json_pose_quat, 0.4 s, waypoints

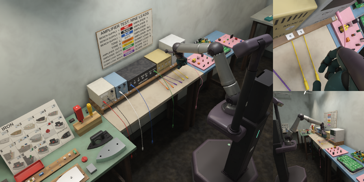R 598 -65 894, -25 19 -95, 37 -89 -27, 9, tips 18 30 106, 18 64 108, 6 44 74, -10 40 66, -21 39 60. Base. Camera -482 1246 2113, 60 -46 -65, -65 -76 -6
{"arm": {"position": [0.598, -0.065, 0.894], "rotation": [0.120, -0.965, -0.207, 0.104], "gripper": 0.009, "thumb": [0.018, 0.030, 0.106], "index": [0.018, 0.064, 0.108], "middle": [0.006, 0.044, 0.074], "ring": [-0.010, 0.040, 0.066], "little": [-0.021, 0.039, 0.060]}, "base": [0.000, 0.000, 0.000]}

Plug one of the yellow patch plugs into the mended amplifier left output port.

{"arm": {"position": [0.574, -0.059, 0.873], "rotation": [0.220, -0.854, -0.412, 0.227], "index": [0.017, 0.064, 0.108], "middle": [0.006, 0.044, 0.073], "little": [-0.022, 0.039, 0.060]}}
